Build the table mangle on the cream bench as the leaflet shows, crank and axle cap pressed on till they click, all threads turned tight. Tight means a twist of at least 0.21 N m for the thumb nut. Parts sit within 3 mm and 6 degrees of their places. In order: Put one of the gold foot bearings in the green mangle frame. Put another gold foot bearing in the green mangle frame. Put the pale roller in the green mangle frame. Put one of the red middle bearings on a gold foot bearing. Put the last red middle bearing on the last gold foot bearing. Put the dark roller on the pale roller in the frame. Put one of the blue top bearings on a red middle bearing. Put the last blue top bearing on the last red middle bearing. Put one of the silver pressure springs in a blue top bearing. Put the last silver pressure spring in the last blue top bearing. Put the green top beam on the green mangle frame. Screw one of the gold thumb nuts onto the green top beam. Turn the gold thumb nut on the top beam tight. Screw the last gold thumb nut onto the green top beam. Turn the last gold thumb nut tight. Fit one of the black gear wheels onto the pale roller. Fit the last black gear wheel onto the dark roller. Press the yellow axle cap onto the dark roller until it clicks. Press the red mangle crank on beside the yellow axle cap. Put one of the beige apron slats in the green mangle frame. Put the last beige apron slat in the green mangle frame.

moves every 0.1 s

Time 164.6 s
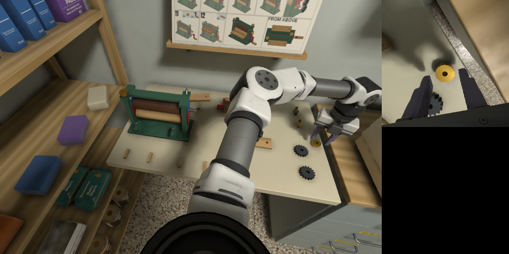C549 R623640353500600499586500449040e537564332 E510550

R499517500
R500515500
R500509500
R500504500
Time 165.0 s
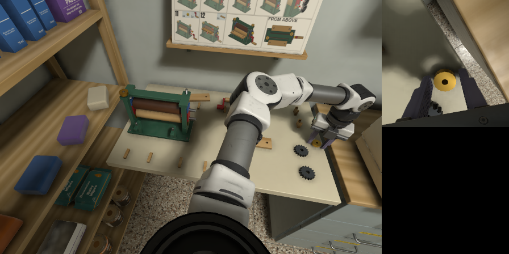C549 R623646353500600499586500449040e538567332 E510550

hold
R499500500500500500460
hold
R500500500
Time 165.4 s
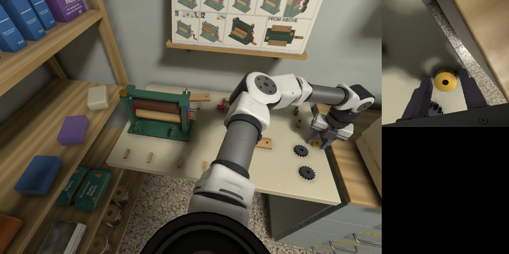C549 R623646353500600499586500449039e537567332 E510550

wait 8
R500501501
hold
hold
hold
R499488500
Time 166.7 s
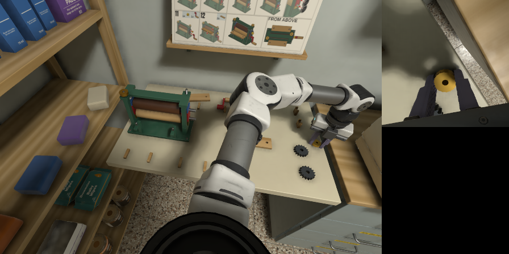C549 R623646354500600499586500449027e538567332 E510550

R494476501500499500500
R480466501500495500500
R463466501500492500500
R451467502500489500500
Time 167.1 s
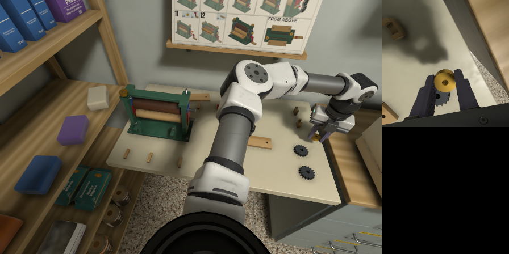C549 R615635354500600500589500454027e529559334 E510550

R447469503499488500500
R446470503499488500500
R446472503499489501500
R445474503500489501500
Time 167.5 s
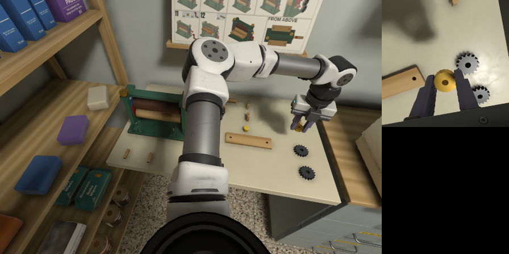C549 R594624355500600499595500469027e507548335 E510550

R444476505500489501500e447485493
R443477506499489500500e445494492
R443479507499489500500e446496489
R443480508499489500500e447503488
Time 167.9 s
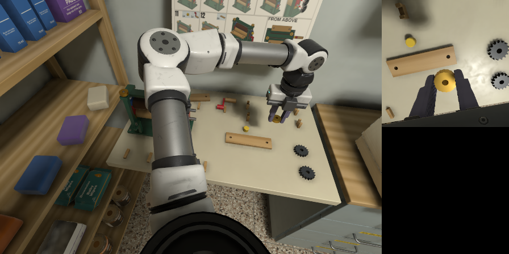C549 R572614357500600499599500483027e486544331 E510550

R443481508500489500500e449503485
R443483509500490500500
R443483510500490501500
R443482511499489501500e460500479
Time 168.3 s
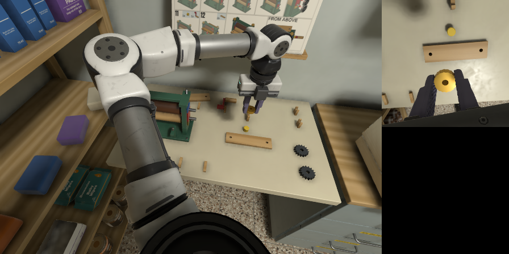C549 R549607361500600500600500498027e466543324 E510550

R443482512499487501500e461509481
R444483515500486500500
R445483518500485500500
R446482520500483500500
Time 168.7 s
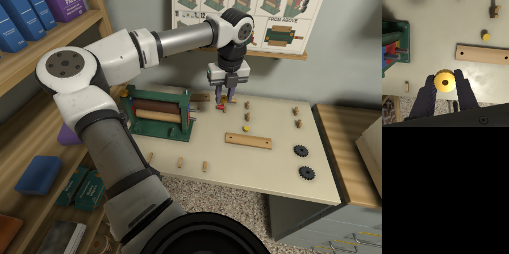C549 R526600367500600499599500517027e452545316 E510550

R447481521500482501500
R447481523500481501500
R450484523500482501500
R461499517500486500500
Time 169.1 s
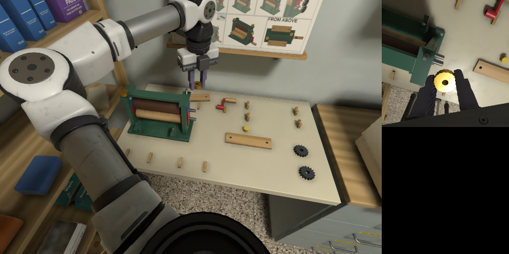C549 R505593376500600499591500542027e445542309 E510550

R476513511500491500500
R489514505
R497506502
hold
